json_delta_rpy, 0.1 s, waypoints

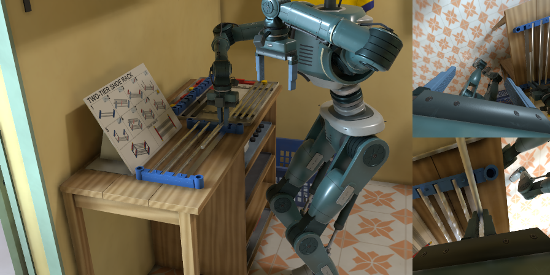R 377 -115 73, 1 0 -100, -86 51 -1, 11. L 300 279 352, -1 0 -100, 48 -88 0, 110. Base. Camera 694 1524 784, -14 -90 -42, -98 17 -5

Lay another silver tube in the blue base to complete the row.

{"right": {"position": {"x": 9.7, "y": 14.9, "z": 0.0}, "rotation": {"roll": -0.7, "pitch": 0.2, "yaw": -0.1}, "grip": 0.00}, "left": {"position": {"x": 0.3, "y": -0.1, "z": -0.3}}, "base": {"forward": -0.5, "left": 0.1, "turn_left": 0.0}}
